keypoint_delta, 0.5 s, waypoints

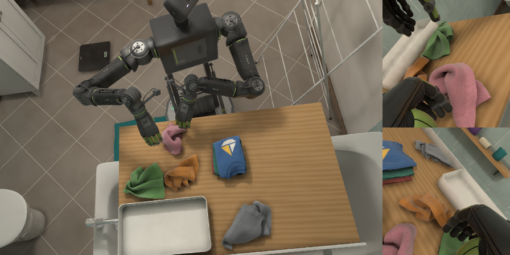R -294 1223 475, 1 100 -1, 46 -1 -89, 60, tips 15 9 124, 21 84 125, 4 84 125, -13 85 122, -28 87 109. L -183 1324 580, -1 100 -1, 44 1 90, 30, tips 15 -24 125, 21 -69 125, 4 -69 125, -12 -70 121, -28 -72 109. Base. Camera 2248, -10 92 38, 99 11 0

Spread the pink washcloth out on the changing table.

R500500500498500504502500496t500500500i500500500m500500500r500500500l500500500 L490529503500500498503501507t500500500i500500500m500500500r500500500l500500500 B500500500
